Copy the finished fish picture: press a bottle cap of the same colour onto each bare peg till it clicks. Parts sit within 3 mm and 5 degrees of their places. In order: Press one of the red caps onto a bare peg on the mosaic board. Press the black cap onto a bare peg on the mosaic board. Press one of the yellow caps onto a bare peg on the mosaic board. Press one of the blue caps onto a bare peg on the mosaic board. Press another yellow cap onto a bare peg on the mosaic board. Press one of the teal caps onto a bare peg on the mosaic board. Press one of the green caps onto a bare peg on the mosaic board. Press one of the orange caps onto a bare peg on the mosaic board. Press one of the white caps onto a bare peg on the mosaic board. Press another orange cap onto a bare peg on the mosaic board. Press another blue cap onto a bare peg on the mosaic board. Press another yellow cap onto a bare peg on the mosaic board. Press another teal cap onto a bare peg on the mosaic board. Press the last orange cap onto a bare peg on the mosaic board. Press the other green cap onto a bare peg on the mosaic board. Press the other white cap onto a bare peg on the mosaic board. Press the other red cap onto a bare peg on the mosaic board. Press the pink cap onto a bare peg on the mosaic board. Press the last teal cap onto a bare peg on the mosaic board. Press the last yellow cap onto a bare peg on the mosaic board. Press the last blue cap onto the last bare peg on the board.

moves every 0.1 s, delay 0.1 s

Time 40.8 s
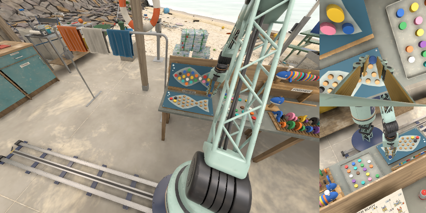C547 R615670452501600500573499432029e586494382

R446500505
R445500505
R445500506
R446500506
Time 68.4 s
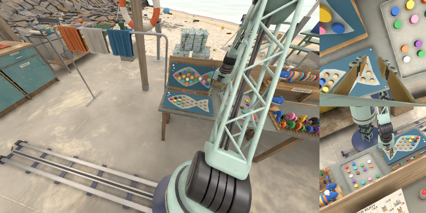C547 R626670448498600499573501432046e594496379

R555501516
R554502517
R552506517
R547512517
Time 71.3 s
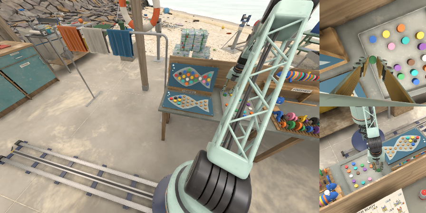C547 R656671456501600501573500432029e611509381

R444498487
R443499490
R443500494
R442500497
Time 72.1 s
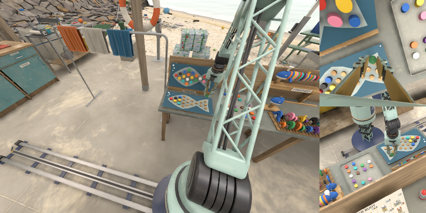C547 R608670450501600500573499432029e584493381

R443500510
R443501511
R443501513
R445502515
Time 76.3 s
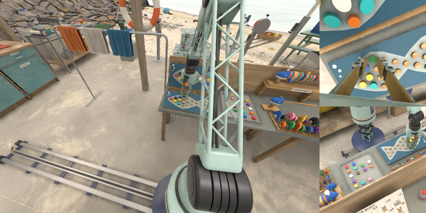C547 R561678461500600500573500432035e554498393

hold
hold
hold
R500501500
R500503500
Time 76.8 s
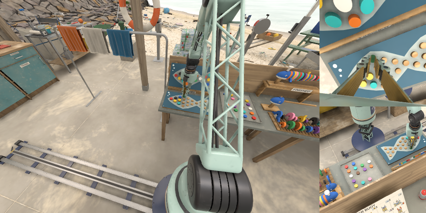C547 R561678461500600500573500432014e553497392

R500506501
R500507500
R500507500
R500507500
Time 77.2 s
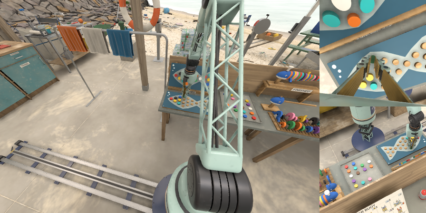C547 R561679461500600500573500432014e554499393

R500511500
R500514500
R500517500
hold
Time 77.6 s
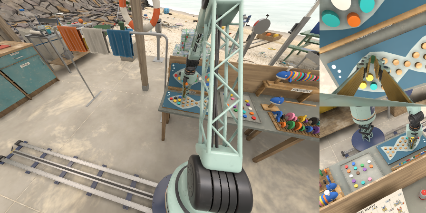C547 R561680462500600500573500432014e554499394

hold
R501502500
R502489499500500500532
R512477496
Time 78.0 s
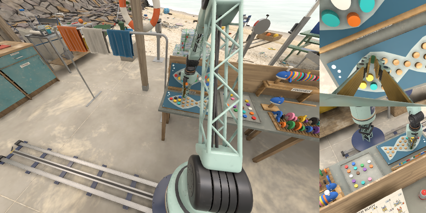C547 R561680461500600500573500432014e554499393

R524473493
R539481490
R549490485
R555495483
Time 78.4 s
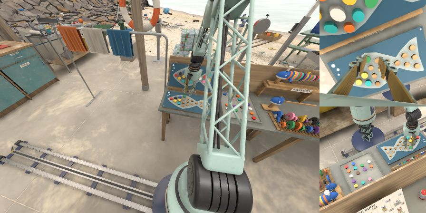C547 R570671459500600500573500432046e559493388

R556498484
R556500485
R555501484
R555500483
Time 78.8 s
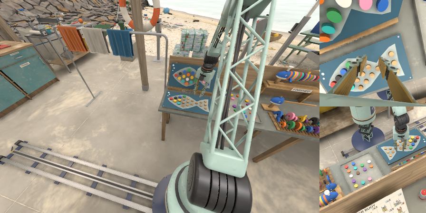C547 R593670452499600500573501432046e574491383

R555500484
R555501484
R555501484
R555500484
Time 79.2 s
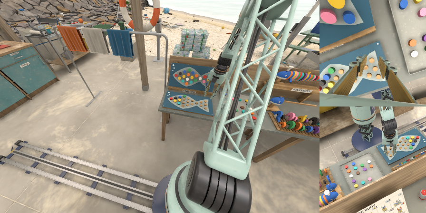C547 R616670445498600500573501432046e588492379

R555500484
R555501484
R555503484
R551508486
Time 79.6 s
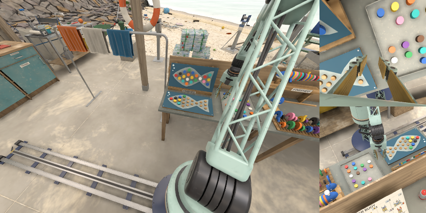C547 R639670439498600500573501432046e603494374

R544514487
R530518491
R516518495
R505513499
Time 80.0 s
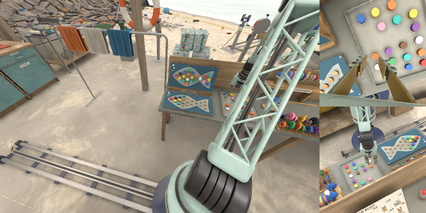C547 R657675434498600500573501432046e615500371

hold
hold
hold
R500507501
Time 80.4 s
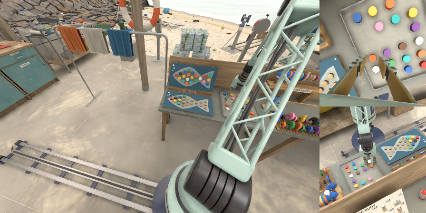C547 R659678433499600500573500432046e616502372

R500513501
R500515501
R500511500500500500460
R500505500501500500460
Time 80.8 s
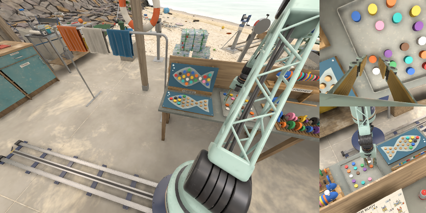C547 R659682433499600499573500432046e617505374

R500504500501500500460
R500501500500500500463
hold
hold
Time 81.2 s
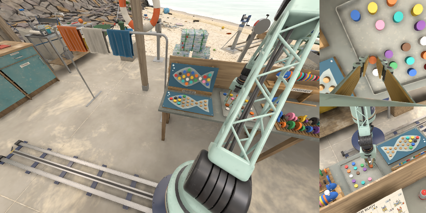C547 R659684433499600500573500432030e617506375

hold
hold
hold
R498489500
R493477501
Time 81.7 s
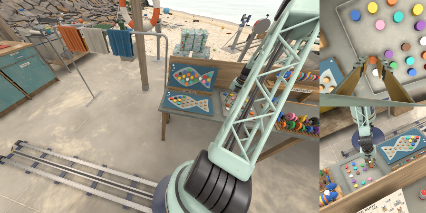C547 R659684433499600500573500432029e617506375

R480468503
R467470506
R455478508
R449487509499500500500
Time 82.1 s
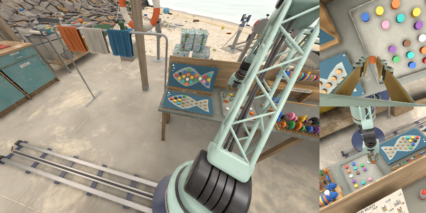C547 R649672435500600501573500432029e610497372

R446497510
R446500509
R446500509
R446500509
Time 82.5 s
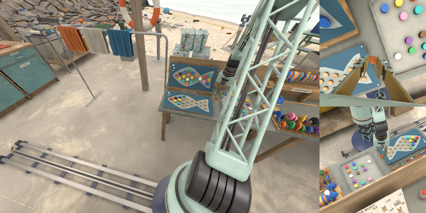C547 R627670439502600500573499432029e595491375

R446500509
R446500509
R445500509
R445500510
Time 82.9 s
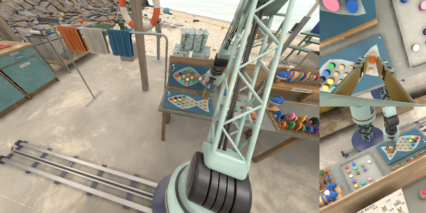C547 R604670442502600500573499432029e582489378

R446500510
R446500509
R446501509
R446502509
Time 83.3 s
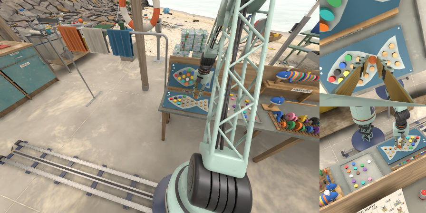C547 R581670446502600500573499432029e567487381

R449505509
R455509508
R468513506
R482515503
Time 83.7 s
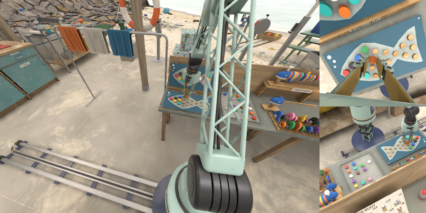C547 R561672449502600499573498432029e554489385

R493510501
hold
hold
hold
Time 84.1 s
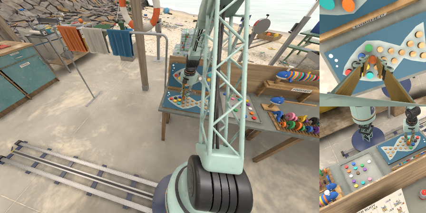C547 R558675450500600500573500432029e551491387

R500506501
R500510501
R501511501
R501508500
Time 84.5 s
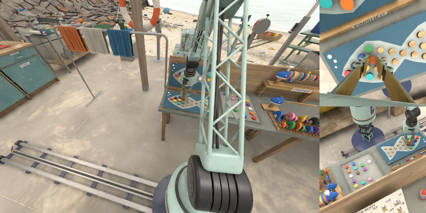C547 R558678450500600499573500432029e552493388

R500508500
R500509500
R500509500
R500510500
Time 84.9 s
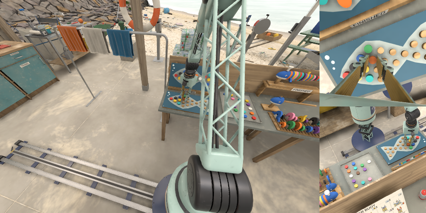C547 R558681450500600500573500432030e552495390

R500511501
hold
hold
hold
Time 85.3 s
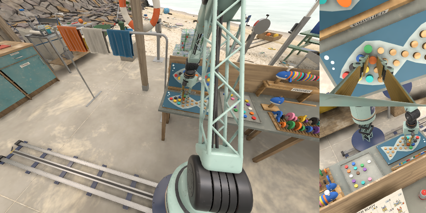C547 R558682450500600499573500432030e552495391

R500503500
R500498500
hold
hold
hold
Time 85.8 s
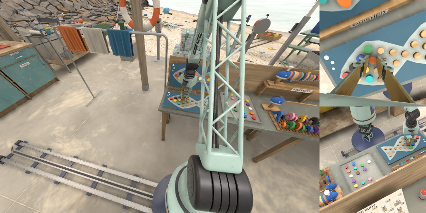C547 R558682450500600500573500432030e552495390

R500498500500500500510
R500498500500500500505
hold
hold
R500495500
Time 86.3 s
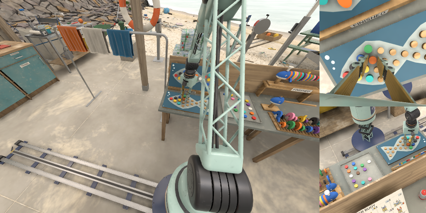C547 R558681450500600500573500432035e552495390

R500486500
R506478498500500500506
R517476495
R532480490
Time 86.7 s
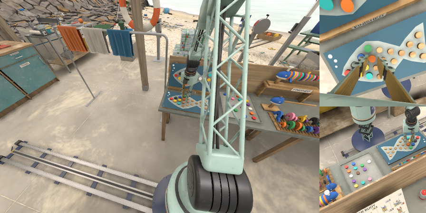C547 R560675450500600500573500432036e552491387

R544487486
R552494485
R555498483
R555500483
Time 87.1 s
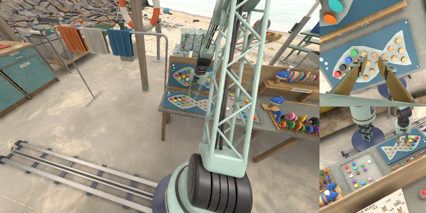C547 R578670444499600500573501432041e563486381

R554501483
R554501483
R554500483
R555500483
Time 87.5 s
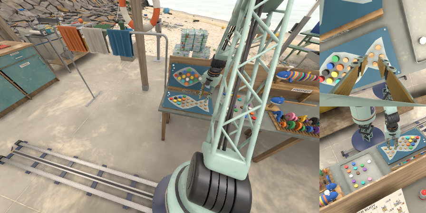C547 R601670437499600500573501432041e578486377

R555500483
R554501483
R553501483
R554501484
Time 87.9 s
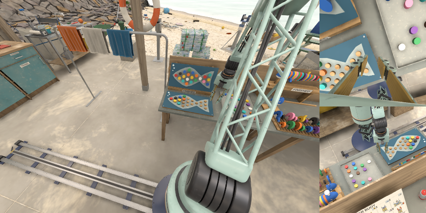C547 R624670430499600500573501432041e593487372

R555502483
R552505484
R548511485
R536516489
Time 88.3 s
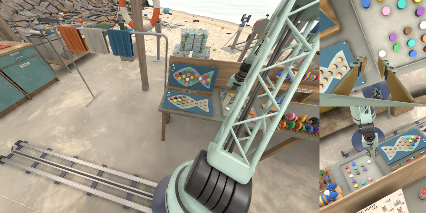C547 R646671423498600500573501432041e607490367

R522519493
R509516497
hold
R500502501
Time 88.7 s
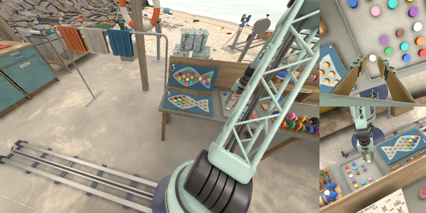C547 R654678421499600500573501432041e615496367

hold
hold
R500507500
R500513500
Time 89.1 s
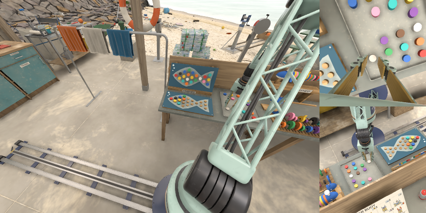C547 R654678421500600500573500432041e615496367

R500515501
R500511500500500500460
R500506500
R500504500
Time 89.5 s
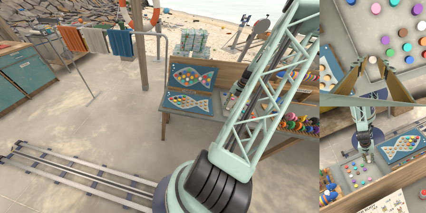C547 R654683421500600500573500432041e616499370

R500501500
hold
hold
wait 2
R498489501
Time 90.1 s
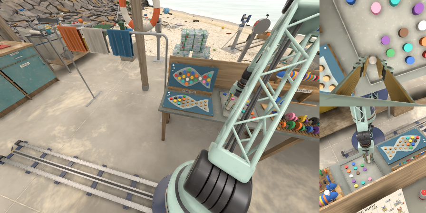C547 R654684421500600500573500432029e617500370

R494477501
R481468503
R467470506
R455479509
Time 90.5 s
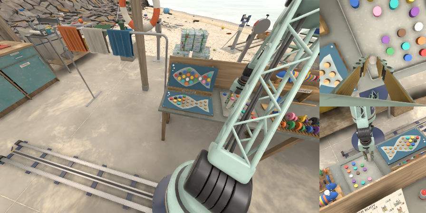C547 R651676422500600501573500432029e612494367

R449488509
R447497510
R446499510
R447500511
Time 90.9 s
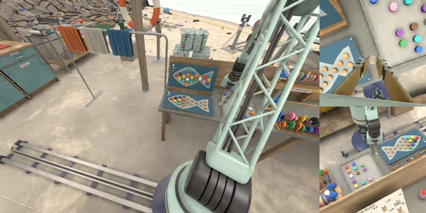C547 R631670425502600500573499432029e598487368

R446501510
R446500510
R446500510
R446500511
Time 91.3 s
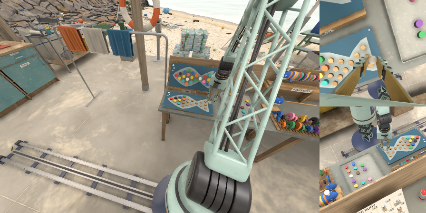C547 R609670429502600500573499432029e584484373

R446501510
R446501510
R446501510
R446501510
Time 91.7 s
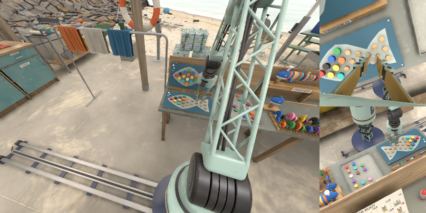C547 R586670433502600500573499432029e570483376

R447502510
R450505510
R456510509
R468514506
